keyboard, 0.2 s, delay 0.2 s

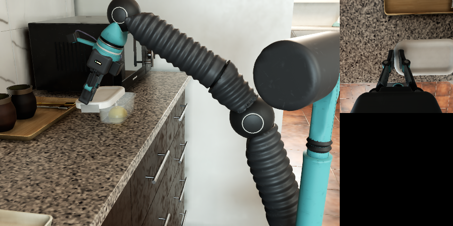R -214 252 899, -46 88 10, 18 -2 98, 11. Camera 1274, 0 31 95, 100 1 0

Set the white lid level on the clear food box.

> d8 w44 x11
